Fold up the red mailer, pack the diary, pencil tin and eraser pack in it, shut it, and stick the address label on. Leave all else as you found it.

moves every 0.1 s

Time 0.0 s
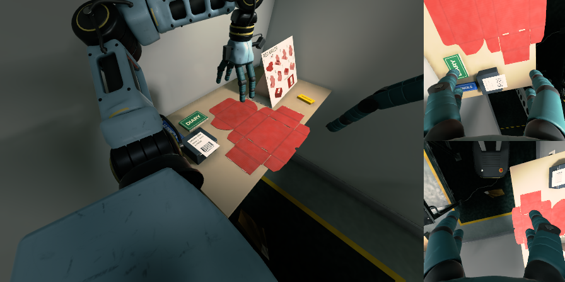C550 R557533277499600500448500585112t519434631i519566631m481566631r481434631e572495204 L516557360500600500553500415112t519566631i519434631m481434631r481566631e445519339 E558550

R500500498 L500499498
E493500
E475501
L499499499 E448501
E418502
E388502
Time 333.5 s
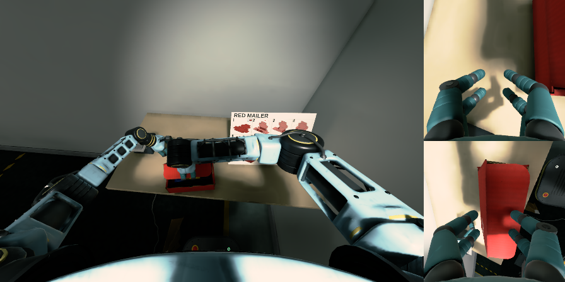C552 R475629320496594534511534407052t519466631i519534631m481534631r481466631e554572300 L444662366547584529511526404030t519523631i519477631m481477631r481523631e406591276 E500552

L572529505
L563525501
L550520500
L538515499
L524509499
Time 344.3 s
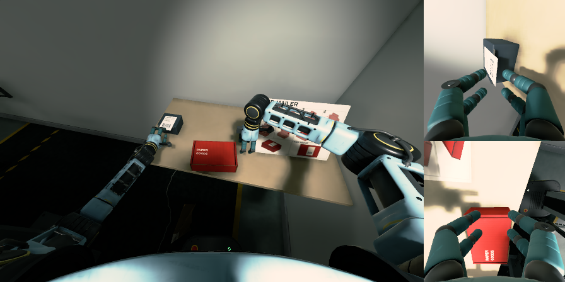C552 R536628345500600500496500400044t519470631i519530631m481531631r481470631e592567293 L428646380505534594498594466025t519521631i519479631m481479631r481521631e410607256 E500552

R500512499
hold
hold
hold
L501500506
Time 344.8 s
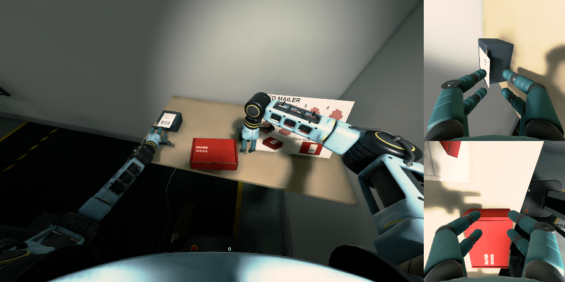C552 R536626345500600500496500400044t519470631i519530631m481531631r481470631e592565293 L428644380505534594498594466025t519521631i519479631m481479631r481521631e408606256 E500552

L501500514
L502500521
L502500523
L502500521
L501499518
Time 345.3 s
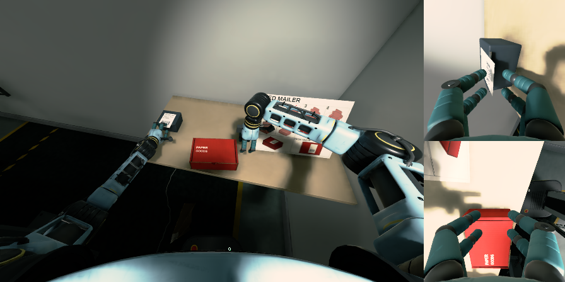C552 R536626345500600500496500400044t519470631i519530631m481531631r481470631e592565293 L428645388505534594498594466025t519521631i519479631m481479631r481521631e412604263 E500552

L501500514
L500499510
L500499506
hold
hold
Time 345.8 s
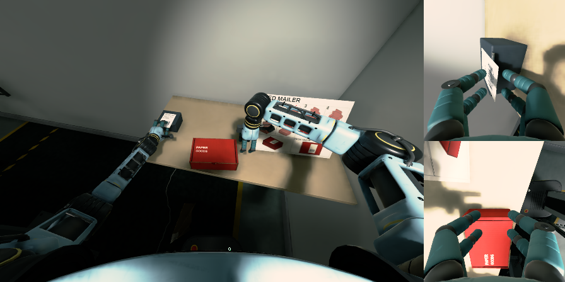C552 R536626345500600500496500400044t519470631i519530631m481531631r481470631e592565293 L428645392505534594498594466025t519521631i519479631m481479631r481521631e414603268 E500552

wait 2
Lt500495500i500506500m500505500r500495500
hold
Lt500495500i500506500r500495500
Lt500495500i500506500m500505500r500495500
Lt500495500i500506500r500495500
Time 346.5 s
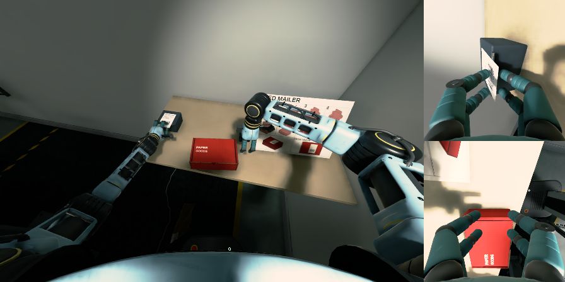C552 R536626345500600500496500400044t519470631i519530631m481531631r481470631e592565293 L428645392505534594498594466013t519515631i519486631m481484631r481515631e414603268 E500552

Lt500495500i500506500m500505500r500495500
Lt500495500i500506500m500505500r500495500
Lt500495500i500506500m500505500r500495500
Lt500495500m500505500r500495500
Lt500496500i500500499m500505500r500495500
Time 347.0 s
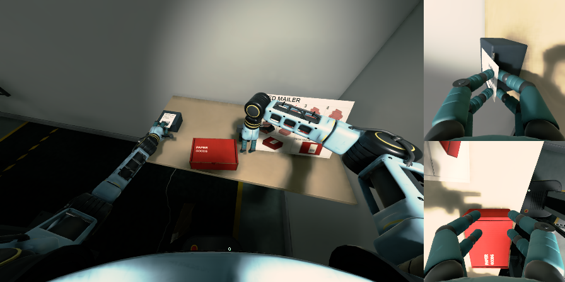C552 R536626345500600500496500400044t519470631i519530631m481531631r481470631e592565293 L428645392505534594498594466000t519508631i519492632m481491631r481508631e414603268 E500552

Lt500500499i500500499m500505500
Lt500496498i500510496m500505498r500494497
Lt500492496i500517493m500510494r500489494
Lt500489495i500520491m500515492r500484491
hold
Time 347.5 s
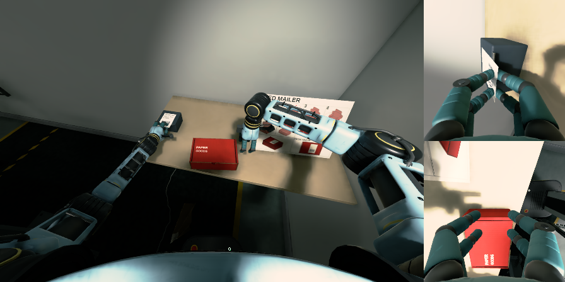C552 R536626345500600500496500400044t519470631i519530631m481531631r481470631e592565293 L428644392505534594498594466000t519506631i519494631m481493631r481506631e414603268 E500552

Li500518491
hold
hold
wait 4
L500498499500499500500
L500495498
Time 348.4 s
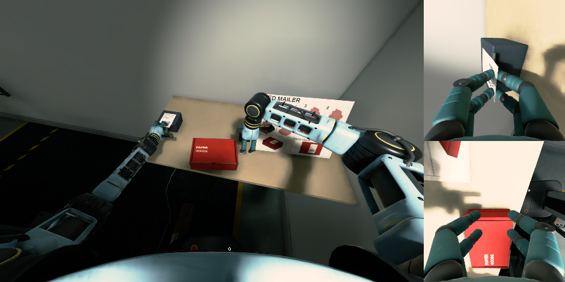C552 R536626345500600500496500400044t519470631i519530631m481531631r481470631e592565293 L428644392504534594499594466000t519506631i519494631m481493631r481506631e414603268 E500552

L500491498
L500489497
L500485497
L500479496
L500474496
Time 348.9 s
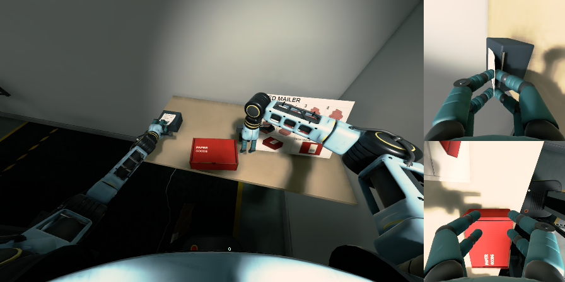C552 R536626345500600500496500400044t519470631i519530631m481531631r481470631e592565293 L428639392504534594499594466000t519506630i519494631m481493631r481505630e411602267 E500552

L500472497
L500477498
Lm500515492r500487493
hold
hold
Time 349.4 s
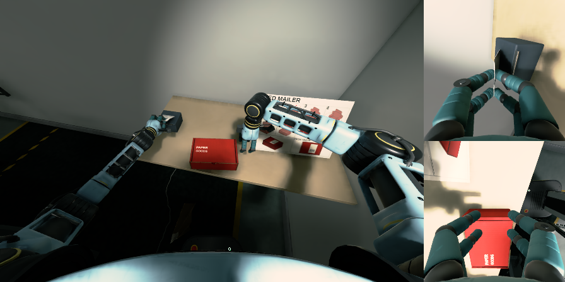C552 R536626345500600500496500400044t519470631i519530631m481531631r481470631e592565293 L428632391504534594499594466000t519506630i519494631m481493631r481505630e406599266 E500552

L501498499
hold
Rt500506500i500494500m500495500r500506500 L502498497
Rt500512500i500488500m500489500r500512500 L506493490
Rt500512500i500488500m500489500r500512500 L512486481499499500500
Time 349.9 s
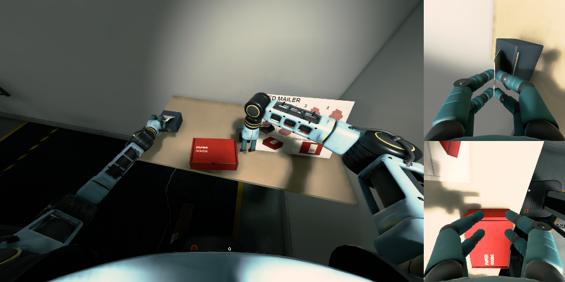C552 R536626345500600500496500400029t519478631i519523631m481524631r481477631e592565293 L429631390504534594499594466000t519506630i519494631m481493631r481505630e406600266 E500552

Rt500512500i500488500m500489500r500512500 L519478471498498500500e488501484
Rt500505500i500490500m500489500r500510500 L525475464497497500500
Rt500505500i500495500m500496500r500505500 L531475461497497500500
Rt500503500i500496500m500496500r500504500 L535479461497497501500
Rt500502499i500496499m500497499r500504499 L540484462497497501500
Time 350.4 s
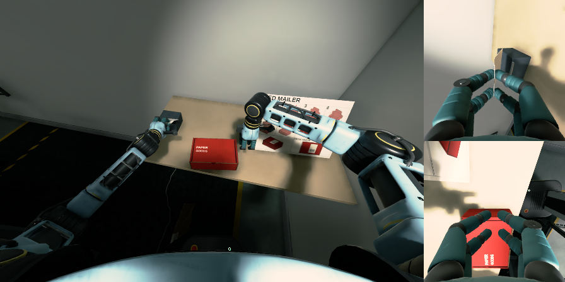C552 R536626345500600500496500400009t519487631i519513631m481514631r481487631e592565293 L438623378501538593500593462000t519506630i519494631m481493631r481505630e402601259 E500552

Rt500509496i500485493m500485494r500515493 L544489464497497500500
Rt500502499i500496499m500497499r500504499 L546494465497496500500
Rt500507498i500490496m500491496r500510496 L548497467497496500500e525515496
Rt500496502i500506503m500505503r500495503 L549499467496496501500e527515498
Rt500501500i500497499m500496499r500503499 L549499468497497501500
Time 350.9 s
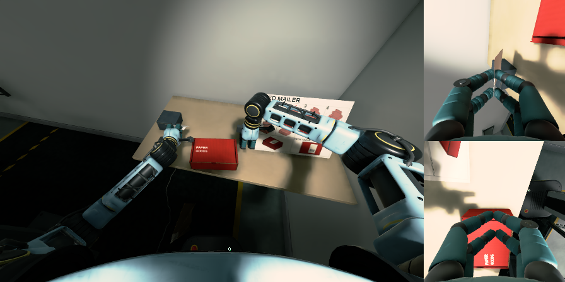C552 R536626345500600500496500400000t519491630i519507629m481509630r481494630e592565293 L458621363496543590501591457000t519506630i519494631m481493631r481505630e410607256 E500552

Rt500497501i500505502m500503502r500494502 L549500468496497500500
R499499500t500498501 L548501468497497500500
R494498505 L548500468496497500500
R488498512501500500500r500498501 L549500468497497500500
R483498517 L549501470497497500500
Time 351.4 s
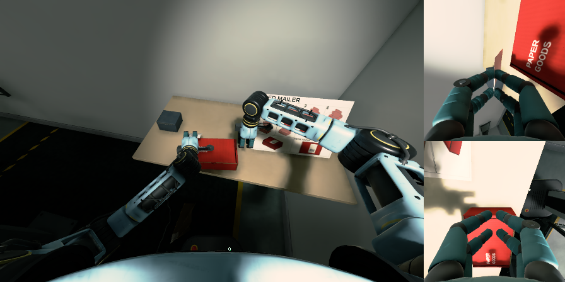C552 R534626348500600501496501400005t519489631i519510631m481511631r481489631e590565295 L477622351492547588503588453000t519506630i519494631m481493631r481505630e423612254 E500552

R481498520 L550502471497497500500e540507501
R480498521502499500500 L551503475497497501500
R480497521 L552504479
R480497521 L548505486
R480497520502500500500 L542506491
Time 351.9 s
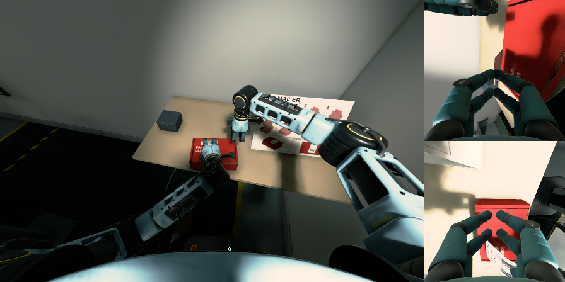C552 R527625356500600502497502400005t519489631i519510631m481511631r481489631e579565299 L495623343488549586503587451000t519506630i519494631m481493631r481505630e439614254 E500552

R479498520 L534505495m500516491r500488494
R480498519502500500500 L525504497
R485498514 L515502498
hold
L503500499
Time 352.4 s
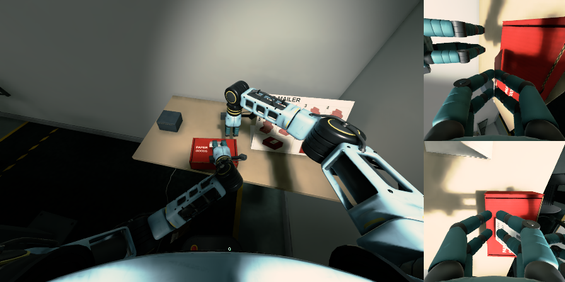C552 R521625363500600503497503400005t519489631i519510631m481511631r481489631e569564302 L505625342489549586503587451000t519506630i519494631m481494630r481505630e448613255 E500552

hold
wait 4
L499500499
hold
hold
L499503502499500500500
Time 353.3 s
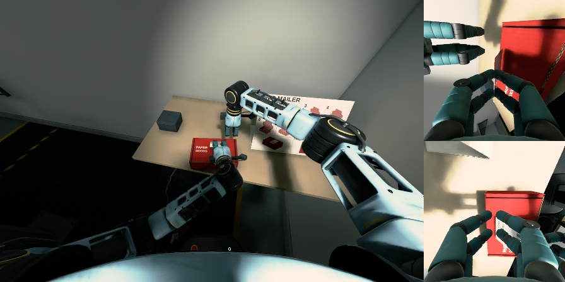C552 R520625363500600503497503400005t519489631i519510631m481511631r481489631e569564302 L505625343489549586503587451000t519506630i519494631m481494630r481505630e448613256 E500552

L499507505
L499511507497500500500
L500514507496500499500
L500517503495500500500
R499500499 L499517498494500500500
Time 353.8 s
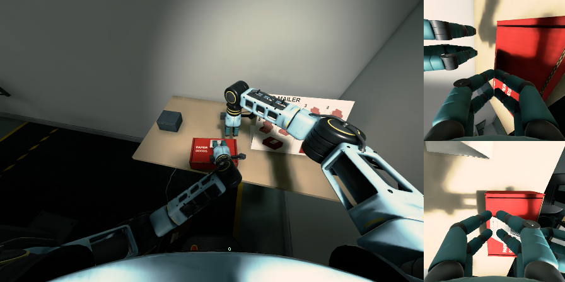C552 R520625363500600503497503400005t519489631i519510631m481511631r481489631e569564302 L505630345489553584503585447000t519506630i519494631m481494630r481505630e449613256 E500552

R496502499 L499516494494500500500
R492504499 L499514492
R489506499 L499511493497500500500e498500500
R489506499 L499509494498500500500
R491505499
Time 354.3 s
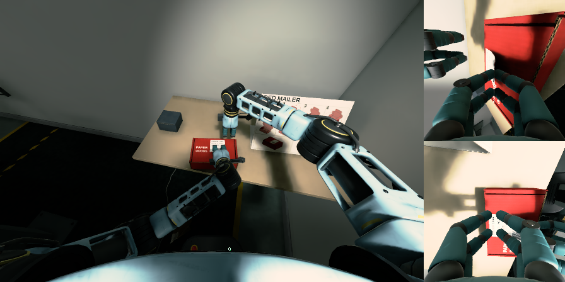C552 R517627363500600503497503400005t519489631i519510631m481511631r481489631e566565302 L505636343489558581503582442000t519506630i519494631m481494630r481505630e448613256 E500552

hold
hold
hold
hold
R488505498
R478511497500499500500
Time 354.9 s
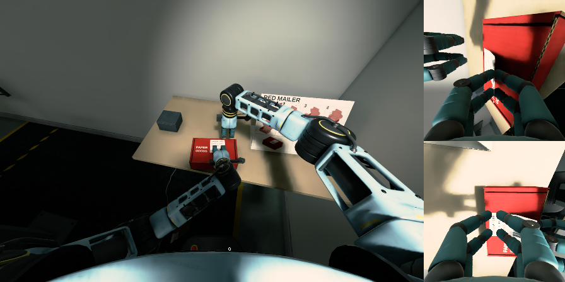C552 R516628363500600503497503400005t519489631i519510631m481511631r481489631e565565302 L505636342489558581503581442000t519506630i519494631m481494630r481505630e448613256 E500552

R469518496
R469523495
R475528493501500500500
R484531492
R493527493
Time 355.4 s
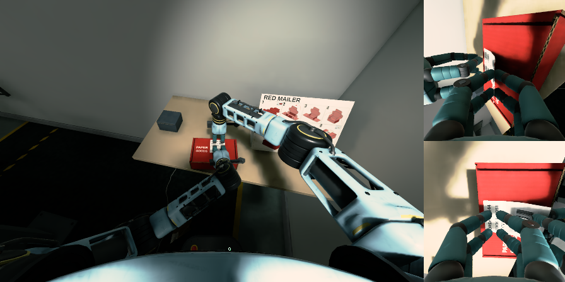C552 R506637361500600503498503400005t519489631i519510631m481511631r481489631e554569302 L505636342489558581504581442000t519506630i519494631m481494630r481505630e448613256 E500552

R497519495
R500512498
R500509499
R500510499i500501501
R500511499
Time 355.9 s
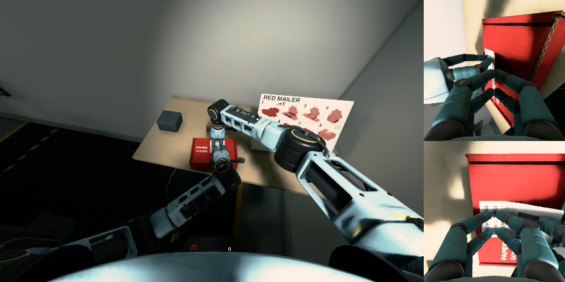C552 R505642361500600504498504400005t519489631i519510631m481511631r481490631e552571301 L505636343488558581503581442000t519506630i519494631m481494630r481505630e448613256 E500552

R501511499i500501501
Ri500502501
Rm500500501
hold
Rr500499501
Ri500503502m500501502
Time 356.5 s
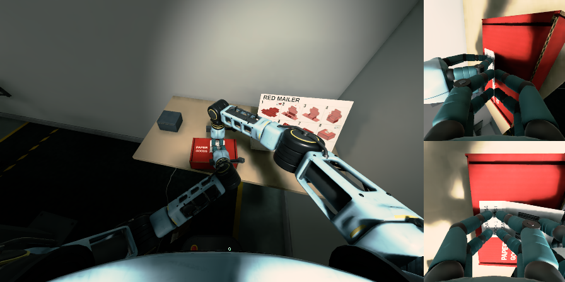C551 R505642362499600504498504400005t519489631i519510630m481511631r481489631e552571302 L505636344489558581503581442000t519506630i519494631m481494630r481505630e448613257 E500552

Rt500499501
hold
Rr500499501 L500498500t500495498i500509496m500508496r500494497
L500497500t500499500i500499500m500501500r500501500
Ri500504502 L500496500t500502500i500498500m500498500r500502500
L500495499t500504500i500496500m500496500r500504500
Lt500508500i500491500m500492500r500507500
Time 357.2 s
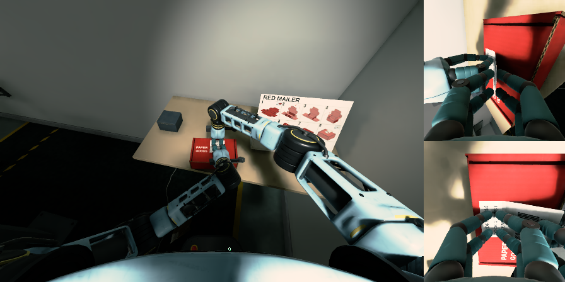C551 R505642362499600504498504400005t519489631i519510631m481511631r481489631e552571302 L505636344489558581503581442003t519510631i519491632m481491631r481510631e448613257 E500552

Rt499499501i500505502m500502502 Lt500508499i500492499m500494500r500508499
Rr500498501 L500498499t500506499m500496500r500506499
Lt500503499i500498500r500504499
Ri500505503 L500498498
L501498496t500497499i500503499m500504499r500495498
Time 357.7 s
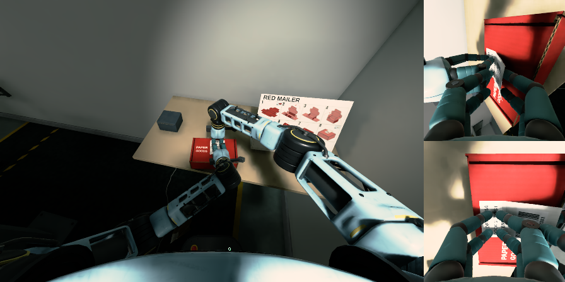C551 R505642362500600504498504400004t518489631i519510631m481511631r481489631e552571302 L505635344489558581504582442017t519519631i519486631m481486631r481519631e448613257 E500552

L501499493t500492498i500509497m500510497r500487496
L501499492499500500500t500488496i500515493m500516493r500481493
Ri500506502 L501498490m500512494
Rt500498501m500502502 L501497489t500494498i500506498m500506498r500490496
Rr500497501 L502497487t500497499i500500501m500502500r500494498
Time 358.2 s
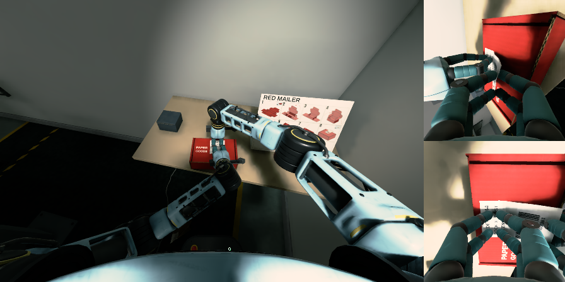C552 R505642361500600503498503400004t518490631i519511631m481511631r481490631e552571301 L505636342488558580503581442000t519512630i519497627m481496628r481510630e448613255 E500552

Ri500506502 L502496486t500499500i500498502m500499501r500497499
Ri500505502 L502496485i500496502m500498501r500498499
Rt500497501 L503496484t500501500i500496502m500497502r500499499
Ri500502502r500498500 L503497482t500499500i500497502r500498499
L504496478
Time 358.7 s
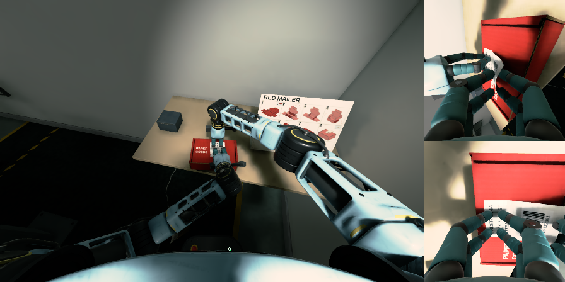C552 R505642361500600503498503400008t518489631i519514631m481512632r481488631e552571301 L505635338488558581503581442005t518514632i519493629m481493630r481513632e448614253 E500552

Rr500499500 L503495478i500499501r500497498
R501512500i500500501m500501501r500501500
Rt500500499i500498501 Lt501501498i500493501m500492501r500505500
Rt500501499
Ri500497501r500501500 Lm500494501
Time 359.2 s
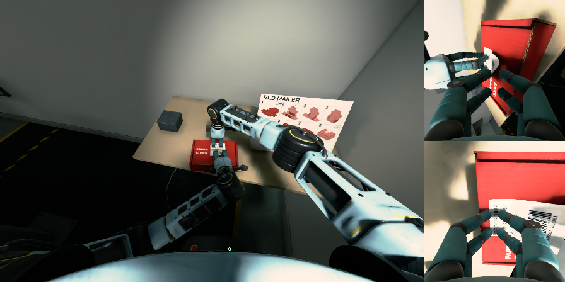C551 R505642361500600503498503400009t518488631i519513631m481511631r481488631e551571302 L506634334488558581504581442012t519515631i519487631m481486631r481514630e448615252 E500552

Rt500501500i500497501m500501501 Lr500502501
Ri500498501
Rm500502501
Ri500498501 L500502504t500500501
Rm500503501 L500503505
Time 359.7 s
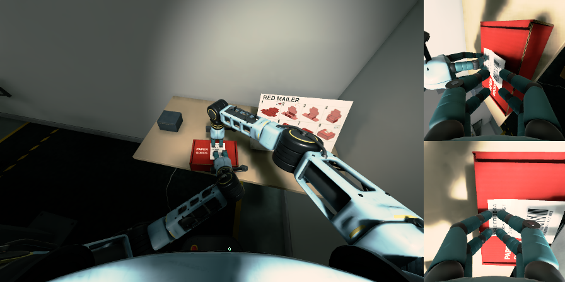C551 R505642361500600503498503400007t518489631i519512631m481510631r481489631e551571303 L506634334489558581503581442014t519515631i519485631m481485631r481515631e447615252 E500552

L501503506
hold
hold
Ri500497501m500504501
hold
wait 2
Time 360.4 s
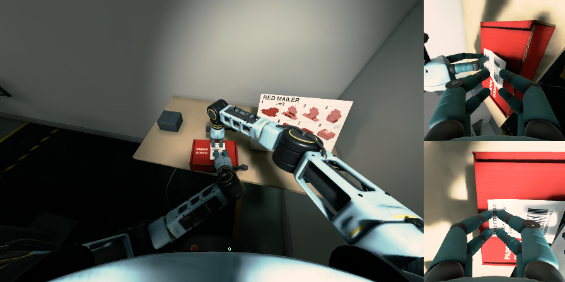C551 R505642361501600503498503400007t518489631i519512631m481510631r481489631e551571303 L506635335489558581503581442014t519515631i519485631m481485631r481515631e448615253 E500552

hold
hold
Rm500504502
Ri500496500 L496500502
L484496501
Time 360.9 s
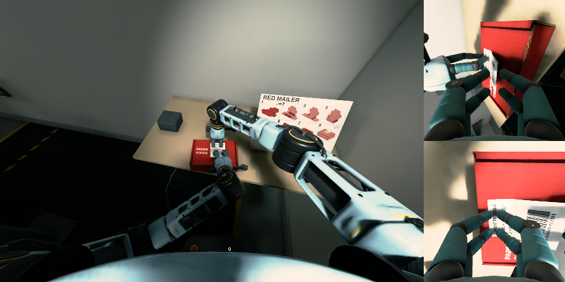C551 R505642361501600503498503400007t518489631i519512631m481511631r481489631e551571303 L506634335489558581503581442014t519515631i519485631m481485631r481515631e448615253 E500552

L469491501
L454488502e462503493
R501509502m500505502 L444487503e454501492
R501501500 L438488505
R501494495 L436489506
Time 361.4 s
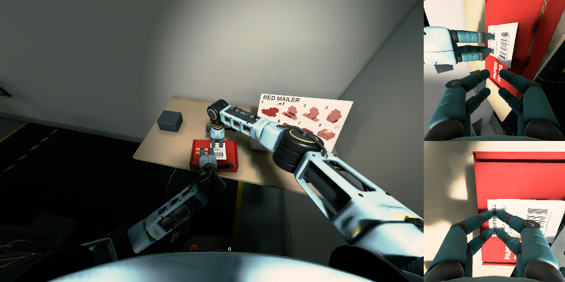C551 R505642361500600503498503400006t518489631i519511631m481510631r481489631e552571302 L492630334489558580504581442014t519515631i519485631m481485631r481515631e434616249 E500552

R502491487e525497502 L436489506
R502490477 L438489504
R502492469501501500500i500502500m500499500 L445489501
R502499468m500497499 L453490500
R502510476 L463493501e470489495
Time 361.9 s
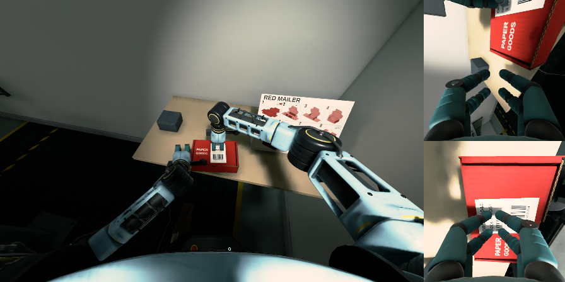C552 R505640352500600505497505400004t518489631i519510631m481513632r481489631e563571301 L466626335489559580504581441014t519515631i519485631m481485631r481515631e416612243 E500552

R501517486 L472495502
R501515493i500501500
R501507496
R501498495 L498500500
R501492492499500500500
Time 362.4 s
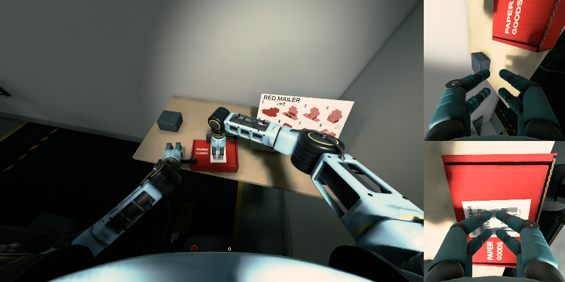C552 R506642349500600505497505400005t518489631i519510631m481510631r481488631e565573300 L459625336489558580504581442014t519515631i519485631m481485631r481515631e410610242 E500552

R500489486i500502501
R500490481i500501500
R500496477
R500503477
R500512483
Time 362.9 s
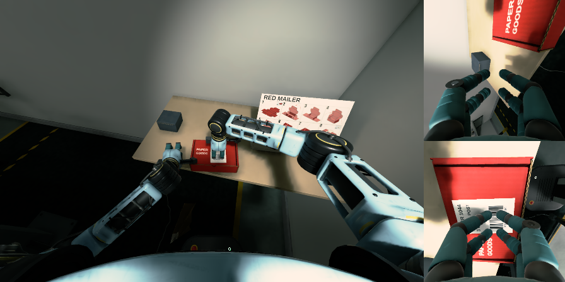C552 R505640343500600504497504400006t518489631i519511631m481511631r481489631e569573299 L459625335489558580504581442014t519515631i519485631m481485631r481515631e410610242 E500552

R500517489
R500514494
hold
hold
hold
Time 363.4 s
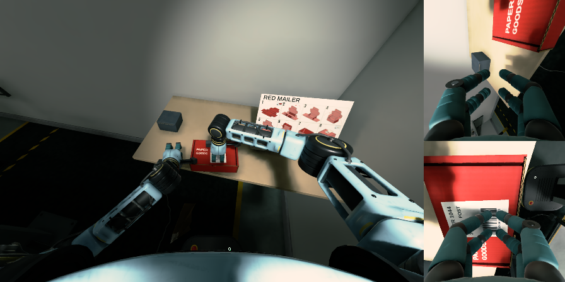C552 R505643340500600504497504400006t518488631i519510631m481510631r481488631e570575299 L459625336489558580504581442014t519515631i519485631m481485631r481515631e410610242 E500552

Ri500501501
Rr500501500
Rm500502501
Rt500501500
Ri500502501m500503501
Rr500502500 L500500499
L500499498
L500498496
Rt501501500m500503501
hold
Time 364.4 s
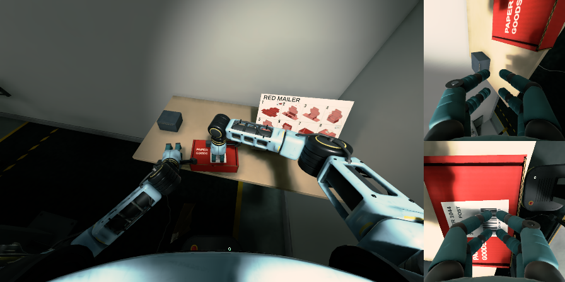C552 R505643340500600504497504400005t519489631i519510631m481510631r481488631e570575299 L459624335489558580504581442014t519515631i519485631m481485631r481515631e409610242 E500552

Rt501501500
Rt500501500i500503502m500504502
Rr500502500
R500507498t500497500i500507502m500508502r500498500
R500494498t500482500i500521501m500522501r500485500
R502478498t500478500i500526501m500527500r500480500e506488503
R515463498t500482499i500526499m500527499r500482499
R533454498t500495500i500508499m500508499r500493500
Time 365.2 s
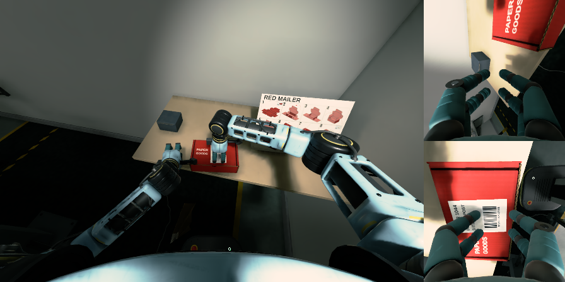C552 R508636339500600504497504400050t519468631i519534631m481535631r481471631e572572299 L459625335489559580504581441014t519515631i519485631m481485631r481515631e410610241 E500552

R552460497t500502500i500497499m500496500r500499500
R566469497i500493500m500492500r500502500
R573478496m500494500
R576482497r500501500
R570485497
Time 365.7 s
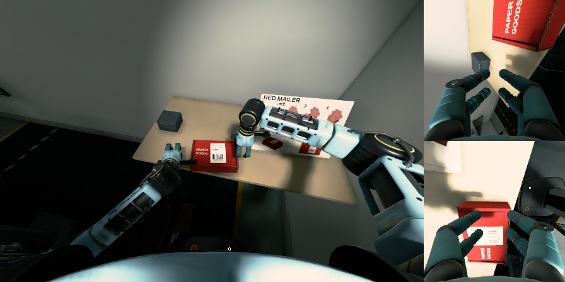C552 R533625338500600504497504400041t519471631i519529631m481529631r481472631e592566293 L459625335489559580503581441014t519515631i519485631m481485631r481515631e409609241 E500552

R562487497 L500500499
R549490497
R538492497
R525494498
hold
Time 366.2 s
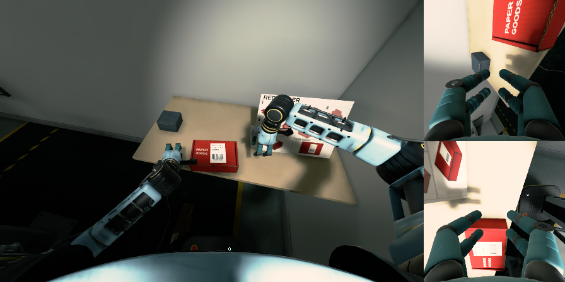C552 R550622338500600504497504400041t519471631i519528631m481528631r481472631e605563284 L459625335489558580503581441014t519515631i519485631m481485631r481515631e409610241 E500552

hold
hold
R500500499
hold
hold
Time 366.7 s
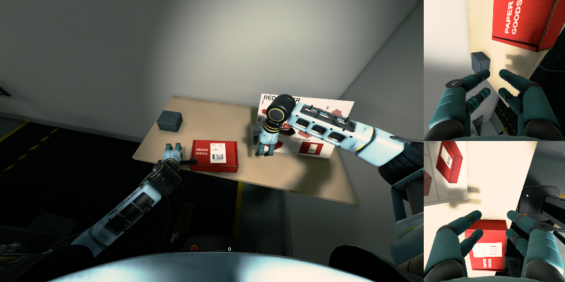C552 R551622338500600504497504400041t519471631i519528631m481528631r481472631e606563283 L459625335489558580503581441014t519515631i519485631m481485631r481515631e409610241 E500552

hold
hold
hold
hold
hold
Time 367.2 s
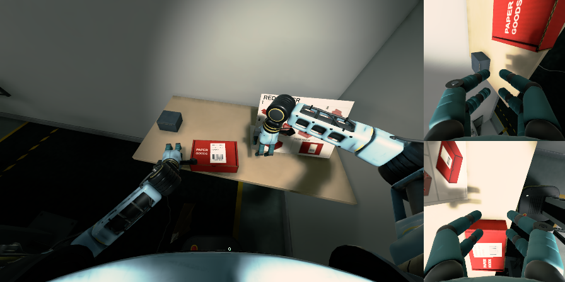C552 R551622338500600504497504400041t519471631i519528631m481528631r481472631e606563283 L459625335489558580503581441014t519515631i519485631m481485631r481515631e409610241 E500552

done
